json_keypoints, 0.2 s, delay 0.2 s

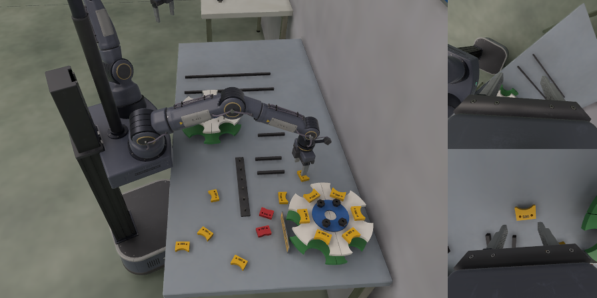R 613 -471 884, -1 0 -100, -23 -97 0, 65. L 365 386 1222, 0 0 -100, 92 39 0, 81. Base. Camera -81 -1185 2036, 29 61 -74, 90 -44 -1
{"right": {"points": [614.3, -471.5, 1004.4, 623.1, -429.6, 884.5, 603.6, -512.3, 884.3]}, "left": {"points": [365.3, 385.3, 1342.3, 411.7, 405.7, 1222.3, 318.6, 366.0, 1222.3]}, "base": [0.0, 0.0, 0.000]}

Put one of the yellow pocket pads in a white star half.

{"right": {"points": [624.4, -486.0, 983.0, 632.1, -444.2, 863.1, 616.4, -527.8, 863.0]}, "left": {"points": [365.1, 385.2, 1342.3, 411.4, 405.7, 1222.3, 318.3, 366.1, 1222.3]}, "base": [-0.1, 0.1, 0.000]}
